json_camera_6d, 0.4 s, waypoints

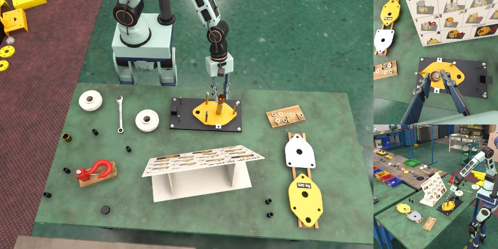R 147 -123 1088, 13 72 68, -96 26 -10, 31. Base. Camera 1096, -2 -44 -90
{"arm": {"position": [0.147, -0.123, 1.088], "rotation": [0.250, 0.636, -0.730, -0.959, 0.264, -0.099], "gripper": 0.031}, "base": [0.000, 0.000, 0.000]}

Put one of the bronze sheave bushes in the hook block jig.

{"arm": {"position": [0.148, -0.097, 1.139], "rotation": [0.250, 0.637, -0.730, -0.959, 0.266, -0.096], "gripper": 0.025}, "base": [0.000, 0.000, 0.000]}
